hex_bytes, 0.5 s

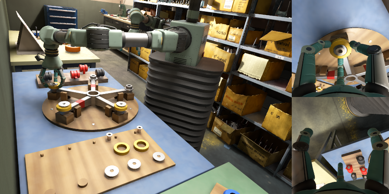R -58 324 1464, 0 100 0, -38 0 -93, 142, tips 0 -82 147, 71 41 147, -71 41 147. L -420 431 962, -1 100 1, -17 -1 99, 54, tips 0 35 146, 30 -17 146, -31 -18 146. Base. Camera 523, 5 42 91, 99 -12 0

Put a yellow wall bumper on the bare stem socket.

80080080080080080000080080080080080080080080080080080080080080080085A8008918108997A88147827B7817800800800
